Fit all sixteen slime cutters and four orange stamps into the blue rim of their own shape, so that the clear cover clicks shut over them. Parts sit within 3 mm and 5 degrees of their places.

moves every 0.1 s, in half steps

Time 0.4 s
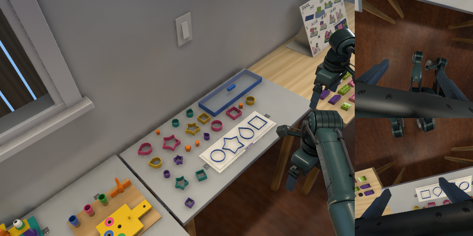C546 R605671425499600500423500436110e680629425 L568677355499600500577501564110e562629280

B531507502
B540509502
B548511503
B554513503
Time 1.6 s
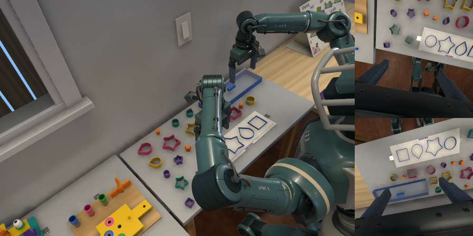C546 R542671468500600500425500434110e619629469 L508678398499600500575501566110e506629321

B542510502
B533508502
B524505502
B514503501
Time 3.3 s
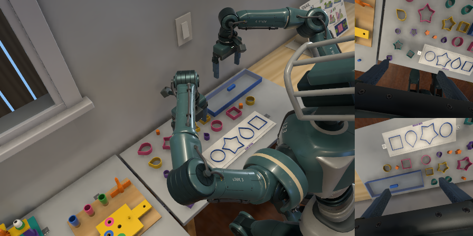C546 R530671476500600500425500434110e605629479 L492675403500600506571496570110e492631327

L464484481512490498500e505514464
L458484479514488498500e503522460
L453484474517486496500e501528458
L449484469517486496500e502534454
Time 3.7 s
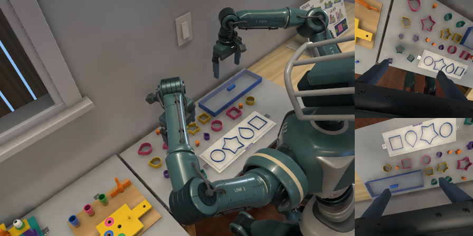C546 R530671476500600500425500434110e605629479 L482671398502598518564486575110e493635318

L446486467519486494500e500540454
L446490465521484493500e500546454
L444496463523486493500e498554453
L444504463523488491500e495560457
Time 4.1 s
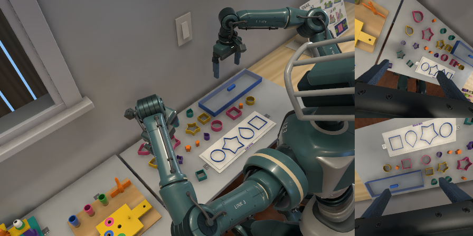C546 R530671476500600500425500434110e605629479 L470670390504594534555469578110e493646307

L446510467524490489500e492566465
L445516473526492489500e492570471
L450520482526496489500e488570480
L459516493527500493500e487562490
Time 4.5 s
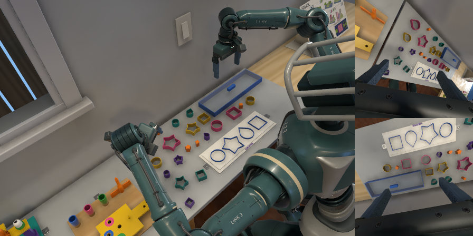C546 R530671476500600500425500434110e605629479 L459673384510584553548449572110e491661301

L463510505528506500500e488552496
L468500516530512506500e488544502
L471494522531514510500e490538503
L472488527533514512500e489534505
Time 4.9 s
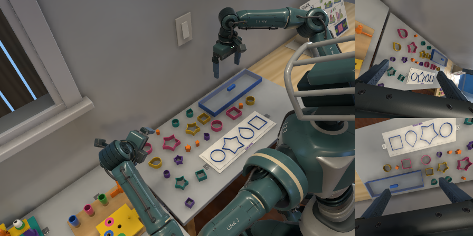C546 R530671476500600500425500434110e605629479 L452673388512570570556437553110e488672301

L472484533532516516500e486532512
L471486537530516516500e481532520
L470490543528516516500e476534527
Re502494500 L472494549524518515500e471530539
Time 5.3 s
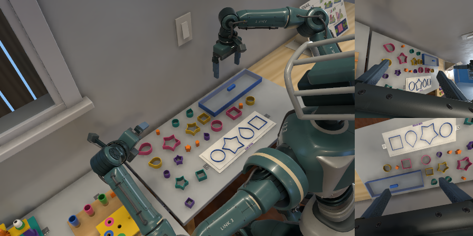C546 R530671476500600500425500434110e605629479 L445670396515554583569435531110e484679306

Re501498496 L474500559517518512500e465524554
L472510577509518511500e454522577
L472528589495516505500e452516595
L478542590482510500500e459510602
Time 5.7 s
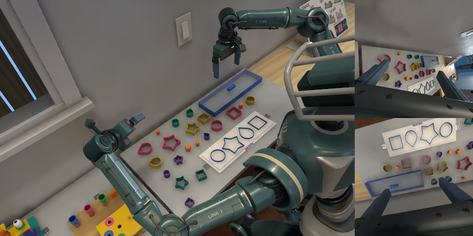C546 R530671476500600500425500434110e605629478 L439675413523554581576438520110e475684321

L485546587474504499500e464502606
L491546586470502498500e475494604
L500542583466500500500e483486605
L506532577466500502500
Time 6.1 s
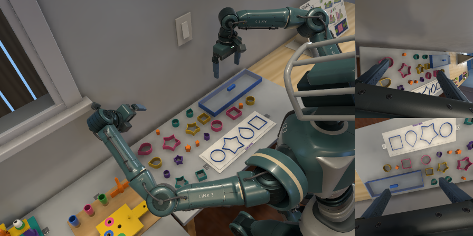C546 R530671476500600500425500434110e605629478 L438684432525571566575443533110e469683345

L511524572465500506500
L514518564467498508500
L519512557468496510500
L520504551468496512500e518472583
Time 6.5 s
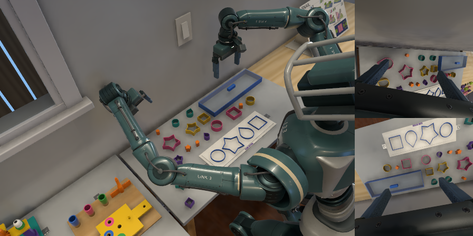C546 R530671476500600500425500434110e605629478 L441688445519587545578458547110e469676365

L520498545470496512500e522472579
L521494539472494513500e523466570
L520490531474494515500e524464562
L519486527476494515500e529470556
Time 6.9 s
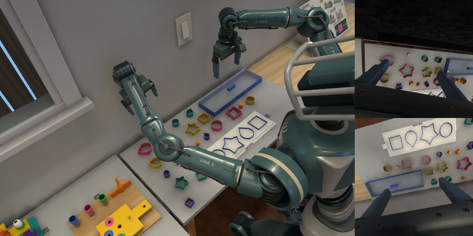C546 R530671476500600500425500434110e605629478 L446686453509596526579477557110e475669381

L517484522478492513500
L516484516482492514500
L515484512484494512500
L513484510487496510500
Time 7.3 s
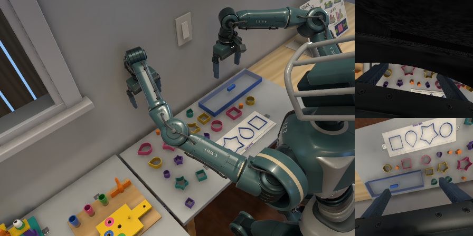C546 R530671476500600500425500434110e605629478 L449682457499599513577493564110e481663390

L511486509491496509500
L509490505493496507500
L506494503495498505500
L504496502
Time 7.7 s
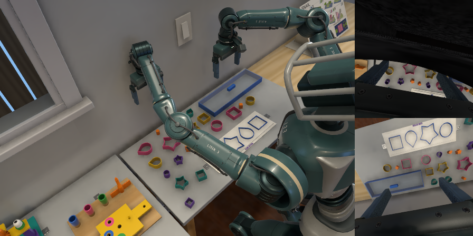C546 R530671476500600500425500434110e605629478 L451680458493599508576500566110e484661394

hold
hold
R497508496500502500460 L500510500498500500460
R491516489500506500460 L500524500498500500460
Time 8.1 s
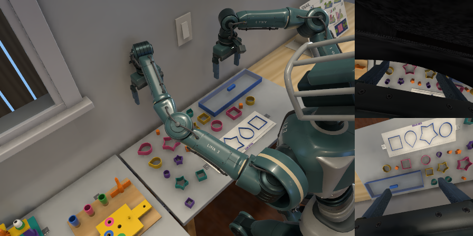C546 R530672475500600500424500435102e605629478 L451682458493600507576500565103e484661394

R480532479500512500460 L500548500500500500460
R472546470500516500460 L500568500500500500460
R465562461500520500460 L500586498500498498460
R459570454500524500460 L500598498500498498460
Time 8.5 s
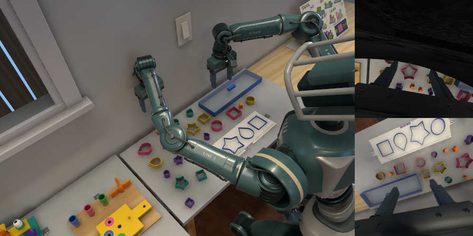C546 R523683468500600500416500446066e599631477 L451698458494600507575500566067e479671390

R456574452500526500460 L500604498500500500460
R456574452500526500500 L500604500
R458576452500526500500 L502600500
R456576452500526500500e449522471 L502590498
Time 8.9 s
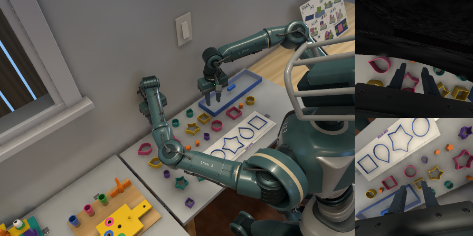C546 R514700457501600500407501464031e588636473 L451720458493600507575501566032e476684385

R456574452500526502500 L500566498
R456574450500526502500 L500538500
R456576452500526500500 L500516500
R456574452500526500500 L500506500
